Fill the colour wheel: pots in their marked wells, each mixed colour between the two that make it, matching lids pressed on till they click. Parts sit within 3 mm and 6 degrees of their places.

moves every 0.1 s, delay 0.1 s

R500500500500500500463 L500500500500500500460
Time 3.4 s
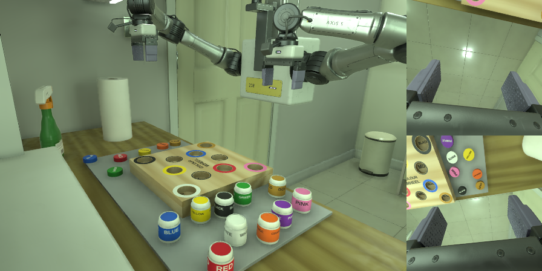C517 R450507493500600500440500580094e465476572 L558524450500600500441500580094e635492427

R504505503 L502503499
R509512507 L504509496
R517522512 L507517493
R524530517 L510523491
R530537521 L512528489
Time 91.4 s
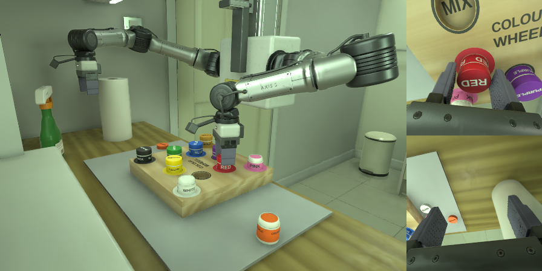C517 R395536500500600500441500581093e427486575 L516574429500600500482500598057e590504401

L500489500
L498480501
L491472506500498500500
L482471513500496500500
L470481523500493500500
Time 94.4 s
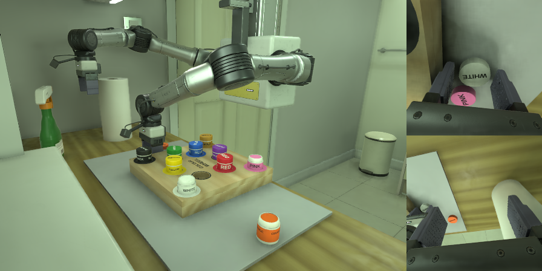C517 R395536500500600500441500581093e427485575 L457588470500600500441500580057e519510427

hold
hold
L500500500500500500479
hold
hold
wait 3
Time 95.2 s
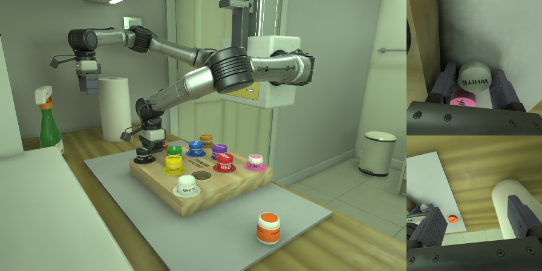C517 R395536500500600500441500581093e427485575 L457590470500600500441500580049e518511428

hold
hold
L500498500
L500490500
L500479500
L501466497
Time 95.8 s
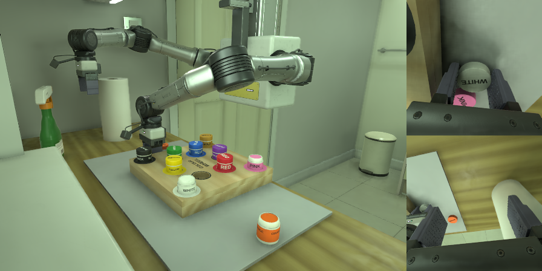C517 R395536500500600500441500581093e427485575 L457588470500600500441500580045e519511427

L503458491e510474493
L508458478e520473485
L514465465e528478479
L520475455e535486474
L521484451e536492475
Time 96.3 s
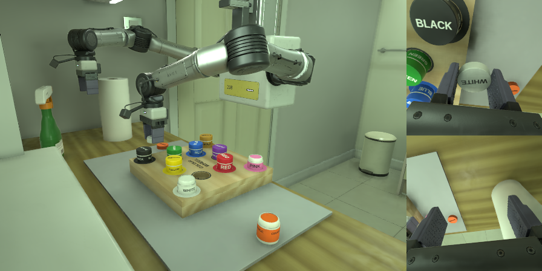C517 R395536500500600500441500581093e427485575 L461569460500600500441500580045e527499422

L522491449e537497476
L522495448e537499478
L522498447
L522500447
L522501448
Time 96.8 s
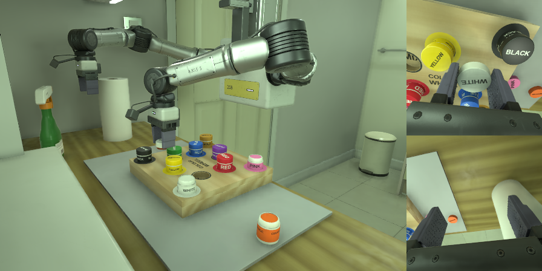C517 R395536500500600500441500581093e427485575 L473565434500600500441500580045e546497410

L522502447e533504487
L522502447e529502490
L521502448
L520502452
L518503457
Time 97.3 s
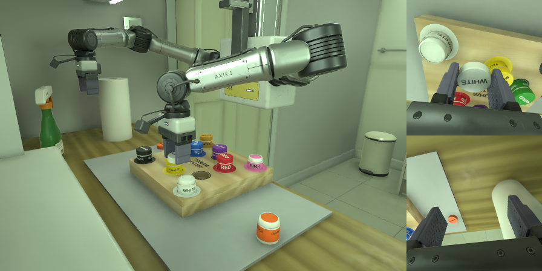C517 R395536500500600500441500581093e427486575 L485566408500600500441500580045e563500404

L514503467
L510504476
L505503488
hold
hold
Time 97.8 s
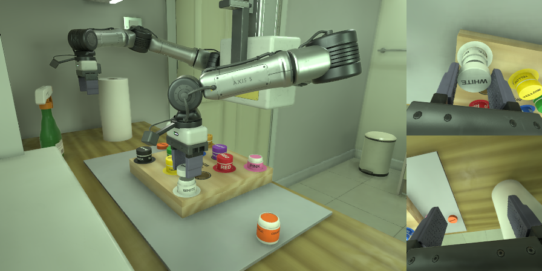C517 R395536500500600500441500581093e427486575 L491568395500600500441500580045e571503402

hold
hold
L499505500
L499511501
L500515501e496504500
L500515500e497504500
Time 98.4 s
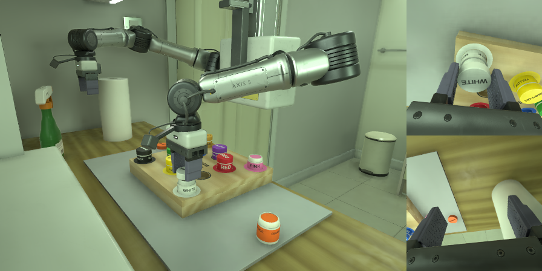C517 R395536500500600500441500581093e427486575 L491570396500600500441500580045e570504402

L500515500e497505500
L500513500e497505500
L501506500
L501502501500500500512
hold
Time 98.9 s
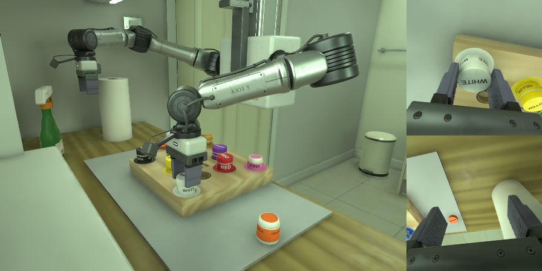C517 R395536500500600500441500581093e427485575 L491573396500600500441500580045e569505402

L501501501
hold
L501501500
hold
L500498499
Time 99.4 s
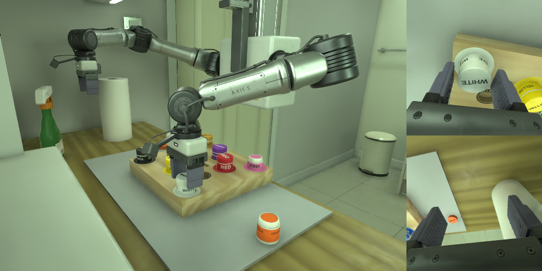C517 R395536500500600500441500581093e427486575 L491574396500600500441500580057e569505402

L500490500
L501480499
L508473494
L517474487
L530487478
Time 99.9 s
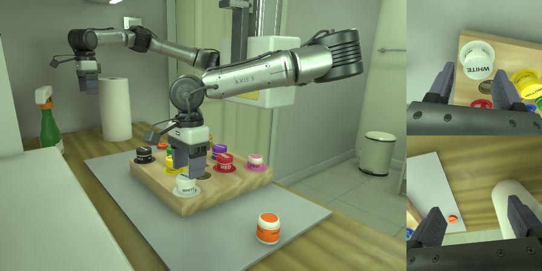C517 R395536500500600500441500581093e427486575 L493566394499600500441500580057e572502402

L539504471e533503496
L544515468500500499500e536507497
L544517468e536507499
L544517469
L543516469
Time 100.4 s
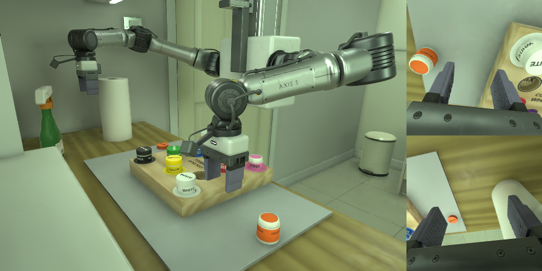C517 R395536500500600500441500581093e427486575 L514569380500600500441500580057e588504401

L540515470
L536514473
L528511479
L520508485
L510504493
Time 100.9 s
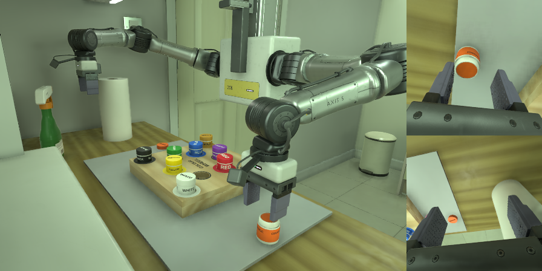C517 R395536500500600500441500581093e427486575 L532576368500600500441500581057e602509403

hold
L500500500
hold
L500501500
L499506500
L499512500
L499517500
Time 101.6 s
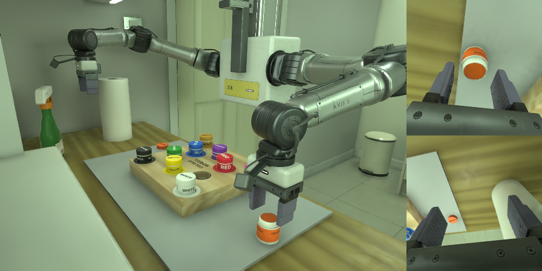C517 R395536500500600500441500581093e427486575 L534577367500600500441500580057e604510403

L500519500e494502499
L500515500
L500510500
L500505500
hold
